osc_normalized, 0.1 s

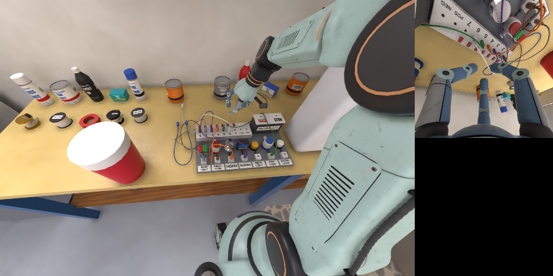R 493 50 209, 13 30 -95, -14 95 28, 28, tips 0 -22 146, 19 11 146, -19 11 147. Base. Head -5 55. Camera 40 204 639, 57 -5 -82, -9 -100 0

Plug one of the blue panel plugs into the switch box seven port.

[0.018, 0.114, 0.077, -0.148, -0.072, 0.112, 0.60, 0.000, 0.000, 0.000, 0.000, 0.000, 0.000, 0.000, 0.000, 0.000, 0.000, 0.000, 0.000, 0.000, 0.000]
